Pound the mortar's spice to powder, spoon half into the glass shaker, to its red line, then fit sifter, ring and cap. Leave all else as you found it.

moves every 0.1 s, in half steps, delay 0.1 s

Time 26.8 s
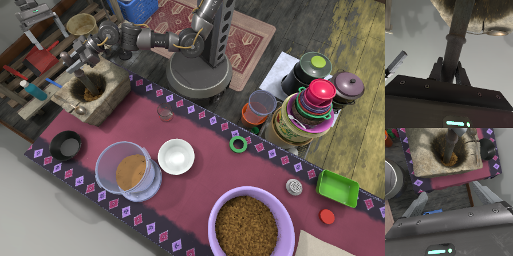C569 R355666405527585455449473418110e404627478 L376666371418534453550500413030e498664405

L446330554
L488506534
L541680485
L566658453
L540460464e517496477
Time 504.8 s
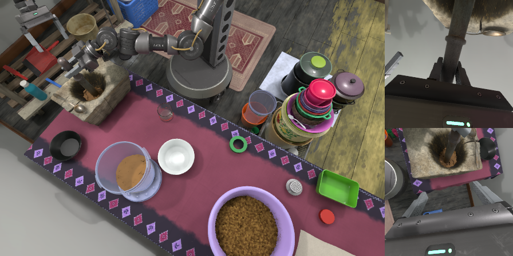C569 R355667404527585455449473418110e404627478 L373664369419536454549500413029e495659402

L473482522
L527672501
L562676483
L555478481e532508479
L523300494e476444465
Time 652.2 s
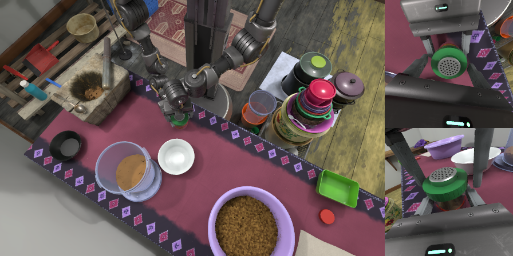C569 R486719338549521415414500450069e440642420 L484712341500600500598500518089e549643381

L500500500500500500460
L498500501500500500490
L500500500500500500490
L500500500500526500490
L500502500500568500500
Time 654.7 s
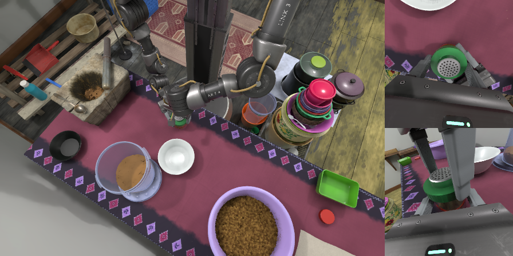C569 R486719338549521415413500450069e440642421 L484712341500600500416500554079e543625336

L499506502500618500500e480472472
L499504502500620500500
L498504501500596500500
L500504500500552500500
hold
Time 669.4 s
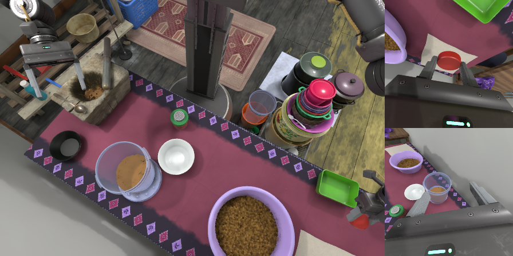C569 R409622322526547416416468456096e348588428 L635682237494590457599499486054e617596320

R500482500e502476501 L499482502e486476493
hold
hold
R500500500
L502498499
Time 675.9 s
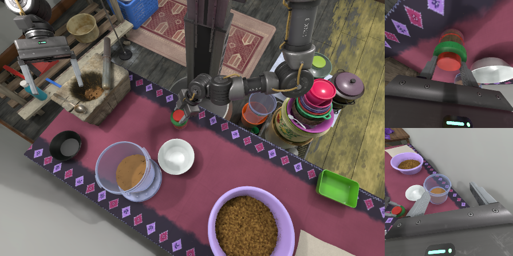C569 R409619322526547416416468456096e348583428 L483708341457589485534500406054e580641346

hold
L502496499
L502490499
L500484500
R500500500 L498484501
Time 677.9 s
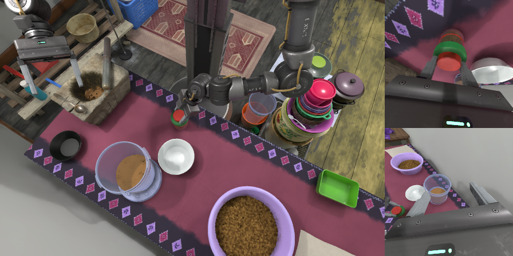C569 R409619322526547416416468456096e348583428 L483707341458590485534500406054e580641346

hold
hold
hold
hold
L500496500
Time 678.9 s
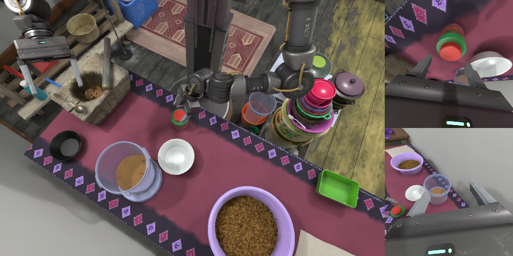C569 R409619322526547416416468456096e348582428 L484697342458590485534500406079e580640344

L523408510e462466429
L525410508500500500500e447434394
L524416506e434394362
L521440503e442394383
L515472500e466432435
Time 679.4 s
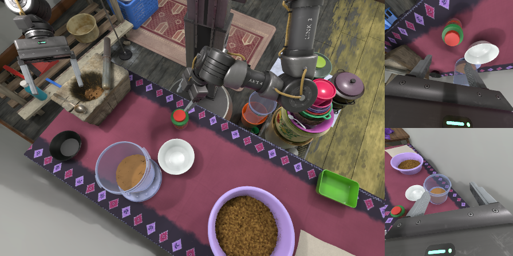C569 R409619322526547416416468456096e348583428 L489675344457589484534500406079e571629326

L507496502e487476483
Le493494498
hold
hold
hold
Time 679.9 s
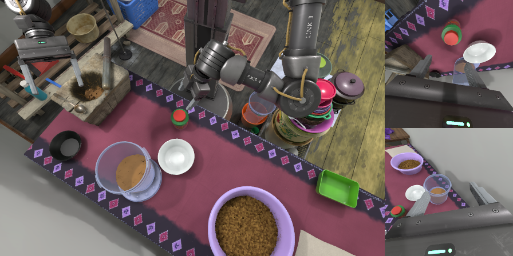C569 R409619322526547416416468456096e348583428 L491673344458589485534500406079e567620318

hold
hold
L500500500500500500500
hold
L500500500
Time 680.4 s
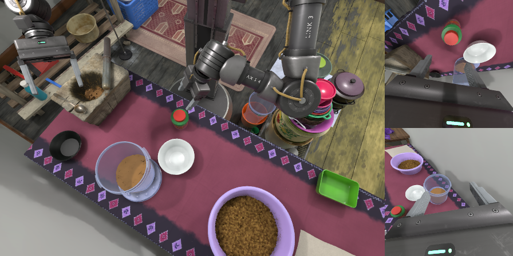C569 R409619322526547416416468456096e348583428 L490673344458590485534500406079e567620317

hold
hold
hold
hold
hold
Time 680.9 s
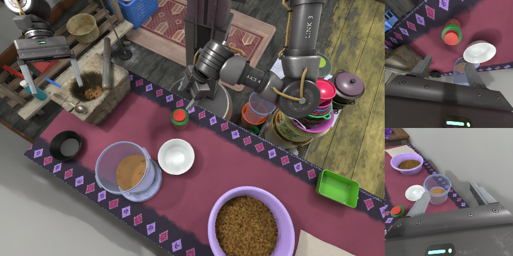C569 R409619322526547416416468456096e348583428 L490673344458590485534500406079e567620317

hold
hold
hold
hold
hold
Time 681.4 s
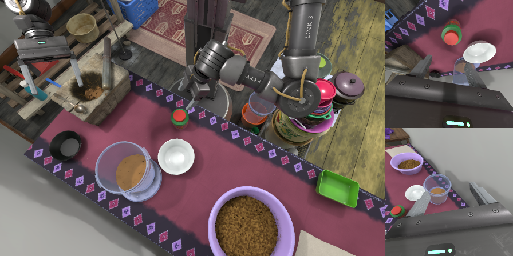C569 R409619322526547416416468456096e348583428 L490673344458590485534500406079e567620317

done
